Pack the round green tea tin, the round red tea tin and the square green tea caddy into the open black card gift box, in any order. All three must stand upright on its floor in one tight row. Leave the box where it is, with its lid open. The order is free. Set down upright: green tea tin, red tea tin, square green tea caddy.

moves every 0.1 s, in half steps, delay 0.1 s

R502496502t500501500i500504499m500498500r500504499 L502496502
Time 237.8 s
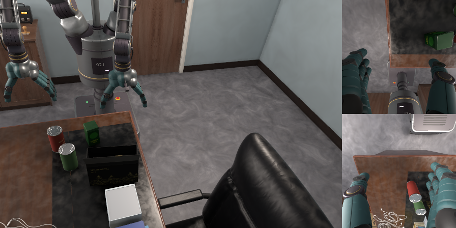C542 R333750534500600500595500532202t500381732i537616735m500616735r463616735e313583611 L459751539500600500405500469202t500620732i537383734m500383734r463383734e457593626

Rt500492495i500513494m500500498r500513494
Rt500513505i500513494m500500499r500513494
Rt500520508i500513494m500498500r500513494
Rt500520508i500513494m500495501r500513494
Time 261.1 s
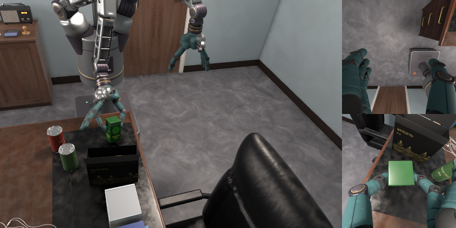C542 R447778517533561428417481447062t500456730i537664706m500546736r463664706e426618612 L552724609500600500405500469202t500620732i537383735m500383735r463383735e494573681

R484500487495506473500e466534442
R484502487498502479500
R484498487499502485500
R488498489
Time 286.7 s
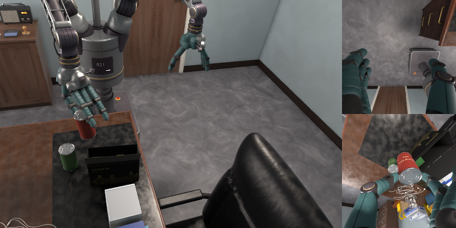C542 R416721479504598482583486446070t500487730i537664706m500585735r463664706e358600587 L553724609500600500405500469202t500620732i537383735m500383735r463383735e494573681

R563492461492464490500
R563492459492464490500
R565492462490464490500
R563492459490462490500
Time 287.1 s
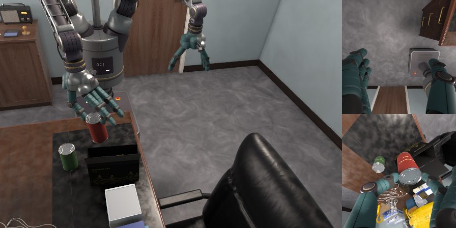C542 R430720470514597481594481472070t500487730i537664706m500585735r463664706e360609580 L553724609500600500405500469202t500620732i537383735m500383735r463383735e494573682

R563494459489462492500
R563496459489464492500
R567498458490466490500
R565500458490470490500
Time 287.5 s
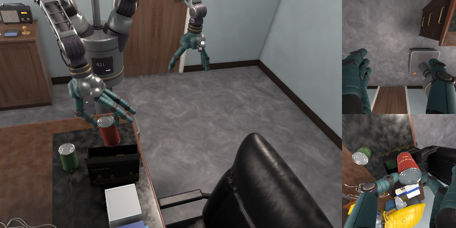C542 R444720462524595482597476500070t500487730i537664706m500585735r463664706e366623574 L553724609500600500405500469202t500620732i537383735m500383735r463383735e494573682

R558506463491480492500
R551510469493488495500
R534512480
R516512491
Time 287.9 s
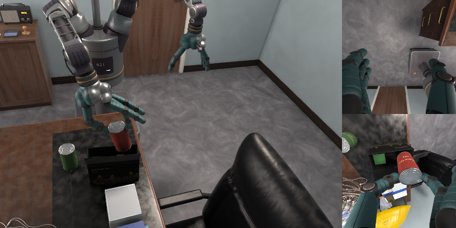C542 R459722454532593484594471519070t500487730i537664706m500585735r463664706e382646569 L553724609500600500405500469202t500620732i537383735m500383735r463383735e493573682

R503506496
hold
R497494504496500497500
hold
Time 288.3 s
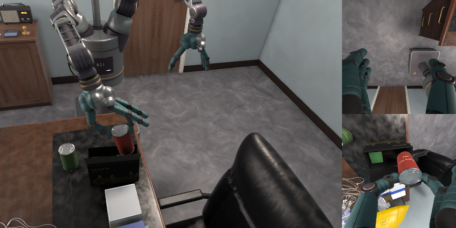C542 R460724453532593483594472519070t500487730i537664706m500585735r463664706e383648569 L553723609500600500405500469202t500620732i537383735m500383735r463383735e494573682

hold
R499502506
R501512506498500498500
R503524507
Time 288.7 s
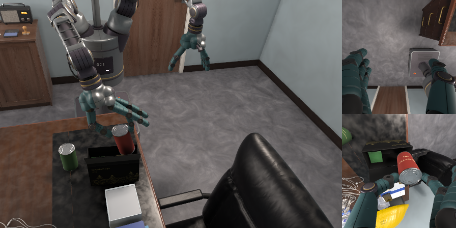C542 R461724453532593482594471519070t500487730i537664706m500585735r463664706e380645569 L553724609500600500405500469202t500620732i537383735m500383735r463383735e494573682

R499528504
R499532504
R497536504
R497546506
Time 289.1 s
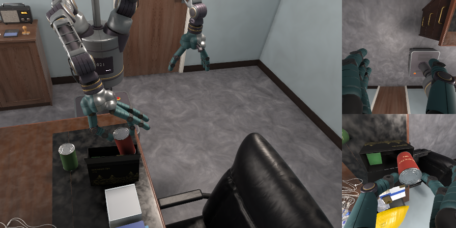C542 R461730453532593481594471519070t500487730i537664706m500585735r463664706e379646568 L553724609500600500405500469202t500620732i537383735m500383735r463383735e494573682

R497556506
R499570504
R500580502
R499588504
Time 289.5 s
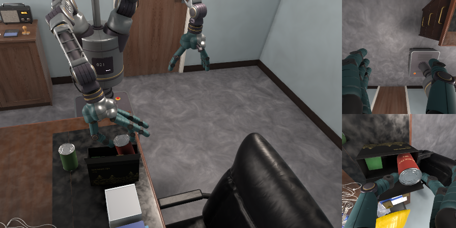C542 R462743453532593481594471519070t500487730i537664706m500585735r463664706e379650567 L553724609500600500405500469202t500620732i537383735m500383735r463383735e494573682

R499588504
R501580504
R501570504
R501554504
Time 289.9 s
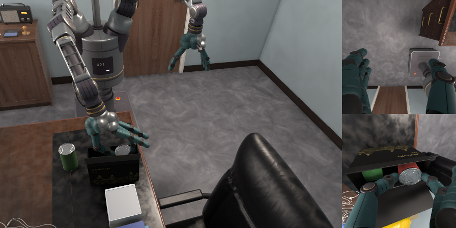C542 R462762453533593482594471519070t500487730i537664706m500585735r463664706e379659565 L553724609500600500405500469202t500620732i537383735m500383735r463383735e494573682

R499538504
R499522504
R497512504
hold
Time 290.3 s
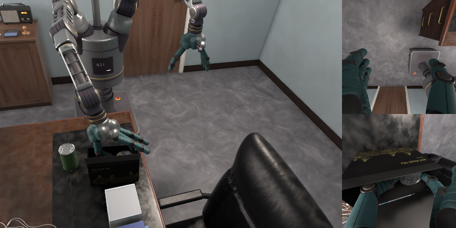C542 R463772453533593481594471519070t500487730i537664706m500585735r463664706e380665565 L553724609500600500405500469202t500620732i537383735m500383735r463383735e494573682

hold
R497494504
hold
R497496504
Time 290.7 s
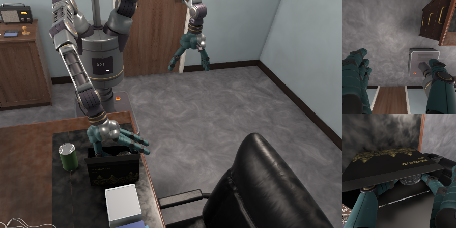C542 R463773453533593481594471519070t500487730i537664706m500585735r463664706e380666565 L553724609500600500405500469202t500620732i537383735m500383735r463383735e494573682

hold
Rt500495504m500505500
Rm500507500
Rt500496504m500508500
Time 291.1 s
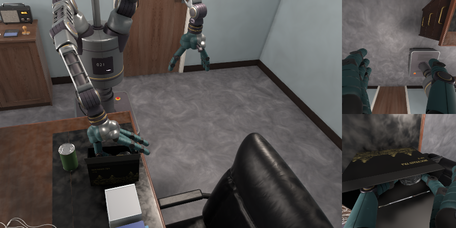C542 R463773453533593481594471519074t500485731i537664706m500587735r463664706e381666565 L553724609500600500405500469202t500620732i537383735m500383735r463383735e494573682

Rt500496503m500503500
Rt500499501m500498500
Rt500501499m500495500
Rt500504496m500494500
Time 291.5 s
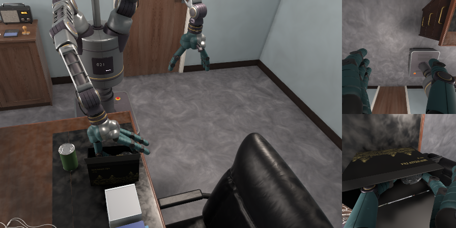C542 R463773453533593481594471519082t500482734i537664706m500592735r463664706e381666565 L553724609500600500405500469202t500620732i537383735m500383735r463383735e494573682

Rt500505495m500493500
Rt500504495m500493500
R497496504t500501499
Rt500499502
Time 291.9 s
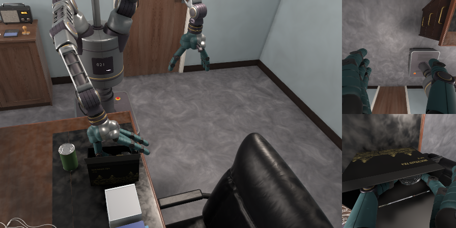C542 R463773453533593481594471519072t500486730i537664706m500586735r463664706e380666565 L553724609500600500405500469202t500620732i537383735m500383735r463383735e494573682

Rt500498504m500498501
Rt500500503m500500501
Rt500500503m500501502
Rt500500501m500502501
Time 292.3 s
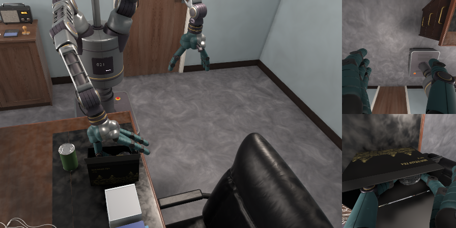C542 R463773453533593481594471519074t500484733i537664706m500587736r463664706e381666565 L553724609500600500405500469202t500620732i537383735m500383735r463383735e494573682

R495496505t500500499m500502500
Rt500500497m500502499
Rt500499496m500501498
Rt500498496m500499499
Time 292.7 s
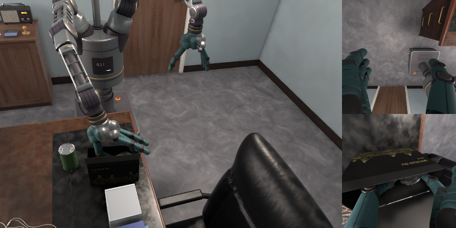C542 R463773453533593481594471519076t500485733i537664706m500589736r463664706e380665565 L553724609500600500405500469202t500620732i537383735m500383735r463383735e494573682

Rt500498497m500498499
Rt500498500m500497500
Rt500499503m500497500
Rt500505502m500497501
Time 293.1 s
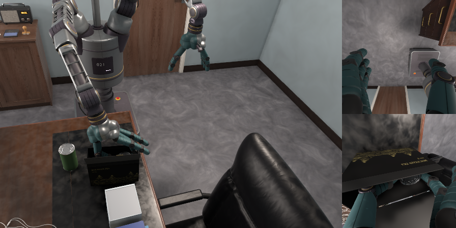C542 R463773454533593481594471519076t500484729i537664706m500588735r463664706e380665565 L553724609500600500405500469202t500620732i537383735m500383735r463383735e494573682

Rt500509500
R497490504t500505501m500499502
R497476504t500501502m500499502
R497448504t500497502
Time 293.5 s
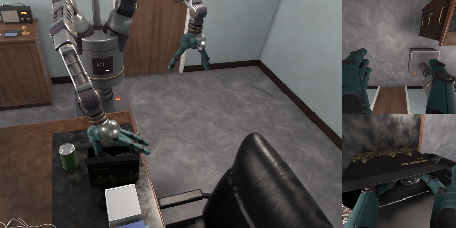C542 R463773454533593481594471519073t500488731i537664706m500589735r463664706e380665565 L553724609500600500405500469202t500620732i537383735m500383735r463383735e494573682

R497416504t500495502m500497500
R493400505t500496500m500499499
R488406508t500498499m500501498
R471424511500498502500
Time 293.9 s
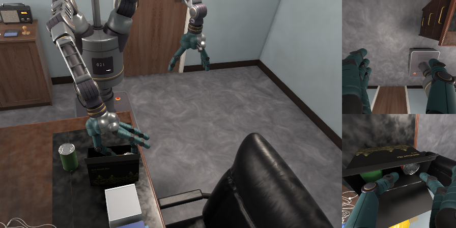C542 R463756453533592480594471519074t500484733i537664706m500586736r463664706e377652566 L553724609500600500405500469202t500620732i537383735m500383735r463383735e494573682

R446446516499496506500t500501499
R417462520498496510500e442444503
R399476525498494510500e432444505
R391488525498494510500
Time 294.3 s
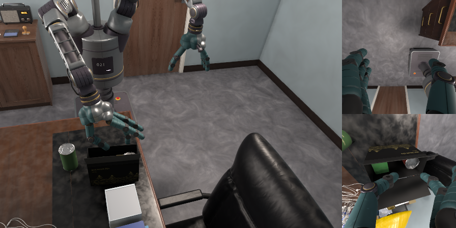C542 R453747456530593479594475522076t500484732i537664706m500588735r463664706e369640567 L553724609500600500405500469202t500620732i537383735m500383735r463383735e494573681

R389496527498492512500
R389502527500494512500
R389506527499494514500
R387514525499494514500
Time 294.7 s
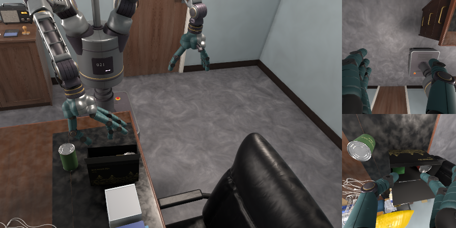C542 R431746460524594476595483527076t500484732i537664706m500588735r463664706e354626571 L553724609500600500405500469202t500620732i537383735m500383735r463383735e494573681

R391520523499494514500
R398532521500494512500
R417544518500494510500
R438550512500496508500
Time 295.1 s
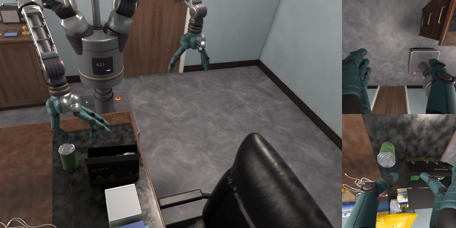C542 R409751464517595475595492531076t500484732i537664706m500588735r463664706e343619574 L552723609500600500405500469202t500620732i537383735m500383735r463383735e494573681

R468544506501498506500
R485530501
R498512502
hold
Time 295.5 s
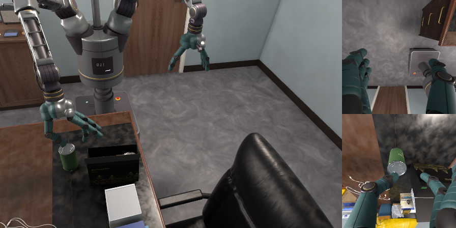C542 R400761465513596475594495533076t500484732i537664706m500588735r463664706e341621573 L552724609500600500405500469202t500620732i537383735m500383735r463383735e494573681

hold
hold
R498496502
hold
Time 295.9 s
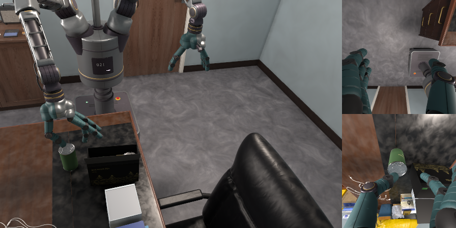C542 R400761465513596475594496533076t500484732i537664706m500588735r463664706e341621573 L552724609500600500405500469202t500620732i537383735m500383735r463383735e494573682

R500496500
hold
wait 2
Rt500493498m500487501
Rt500491499
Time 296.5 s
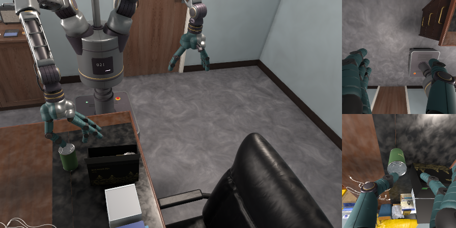C542 R400761465513596475594496533076t500484732i537664706m500588735r463664706e341621572 L553724609500600500405500469202t500620732i537383735m500383735r463383735e494573682

Rt500490500m500487501
Rt500487501m500487500
Rt500487501m500487500
Rt500487501m500487500
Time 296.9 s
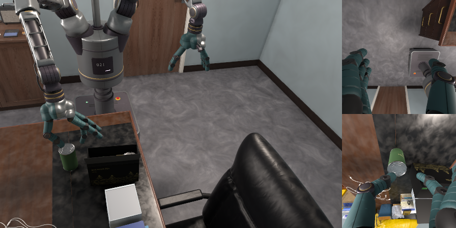C542 R400761465513596475594496533070t500472732i537664706m500570736r463664706e341621573 L553724609500600500405500469202t500620732i537383735m500383735r463383735e494573682

Rt500486501m500487499
Rt500486501m500488499
Rt500486500
Rt500486500
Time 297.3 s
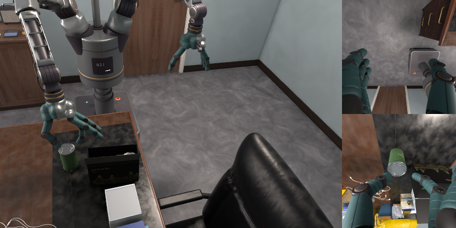C542 R400761465513596475594496533070t500458733i537664706m500556735r463664706e341621573 L553724609500600500405500469202t500620732i537383735m500383735r463383735e494573682

Rt500486500
Rt500486499
R498498502t500489499
R500508502
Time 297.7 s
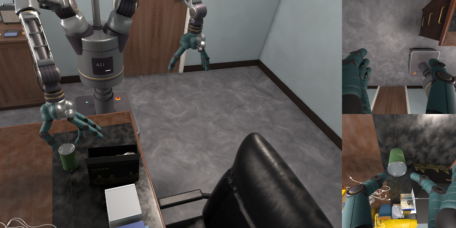C542 R400761465513596475594496533082t500442733i537664706m500552735r463664706e341621573 L553724609500600500405500469202t500620732i537383735m500383735r463383735e494573682

R500522502
R502534502
R500540500
R500532500
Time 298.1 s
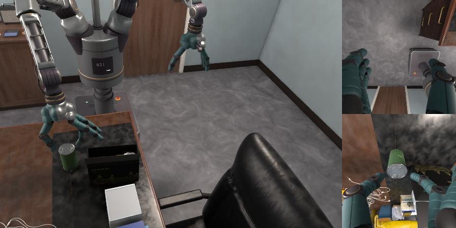C542 R400765465513596476594496533089t500435732i537664706m500552735r463664706e342624571 L553724609500600500405500469202t500620732i537383735m500383735r463383735e494573682

R498520500
R500506502
hold
hold
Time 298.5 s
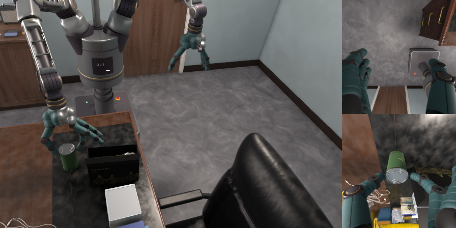C542 R401771465513596476594496533089t500435732i537664706m500552735r463664706e343627570 L552724609500600500405500469202t500620732i537383735m500383735r463383735e494573682

hold
Rt500508500m500491500
Rm500492501
Rm500492501
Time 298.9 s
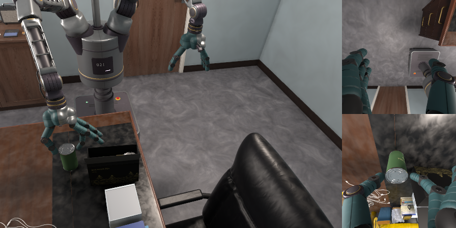C542 R401771465513596475594496533082t500438732i537664706m500548735r463664706e343627570 L553724609500600500405500469202t500620732i537383735m500383735r463383735e494573682

Rm500492500
Rt500504500m500491499
Rt500505500m500490499
Rt500506500m500490499
Rt500507499
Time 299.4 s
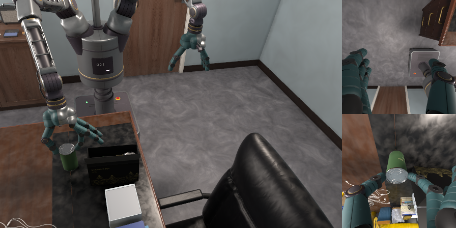C542 R401771465513596475594496533071t500442732i537664706m500541736r463664706e343627570 L553724609500600500405500469202t500620732i537383735m500383735r463383735e494573682

R498498502t500509498
Rt500510498
Rt500510498
hold
R500496502
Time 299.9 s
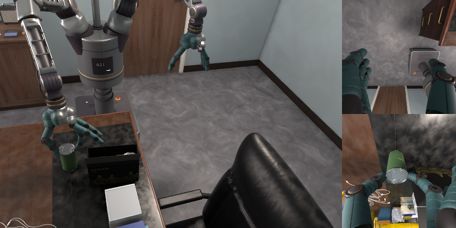C542 R401771465513596475594496533070t500443732i537664706m500542737r463664706e343627570 L552723609500600500405500469202t500620732i537383735m500383735r463383735e494573681

R500490502
R500480502500502500500
R500462502
R500442502
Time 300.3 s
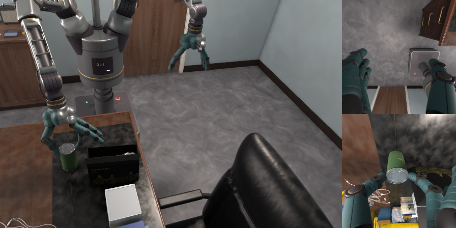C542 R401769464513596475594496533070t500444731i537664706m500542737r463664706e343625571 L553724609500600500405500469202t500620732i537383735m500383735r463383735e494573682

R500422502500502500500
R500408500500504500500
R506402501500506500500
R510402500500506500500
